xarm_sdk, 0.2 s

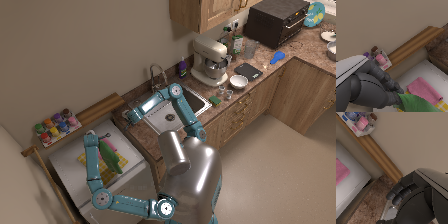R 479 -150 1236, 4 -16 -99, 90 -43 10, 41, tips 15 19 124, 21 74 125, 4 75 125. L 579 52 1251, 1 -20 -98, -90 42 -10, 0, tips 16 -44 125, 25 -51 126, 4 -50 125. Base. Camera -193 579 2399, 32 -58 -75, -91 -41 -6
right.set_servo_cartesian([479.3, -150.5, 1236.2, 174.1, 7.1, 63.6])
right.set_gripper_position(359)
right.move_thumb(15.1, 18.8, 124.1)
right.move_index(21.0, 74.2, 125.2)
right.move_middle(4.4, 74.6, 125.5)
left.set_servo_cartesian([578.7, 52.3, 1250.9, -174.3, -10.0, -116.1])
left.set_gripper_position(0)
left.move_thumb(15.7, -43.7, 125.0)
left.move_index(25.2, -51.0, 125.9)
left.move_middle(3.9, -50.2, 125.3)
base.move(0.0, 0.0, 0.0)

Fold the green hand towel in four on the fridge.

right.set_servo_cartesian([480.8, -164.6, 1221.0, 174.4, -0.2, 63.6])
right.move_thumb(15.0, 18.5, 124.1)
right.move_index(21.0, 74.1, 125.2)
right.move_middle(4.3, 74.1, 125.4)
left.set_servo_cartesian([578.6, 46.9, 1257.3, -174.6, -8.5, -116.3])
left.move_thumb(17.0, -64.6, 115.7)
left.move_index(19.7, -35.8, 119.1)
left.move_middle(4.4, -43.8, 121.4)
base.move(0.1, 0.0, 0.0)
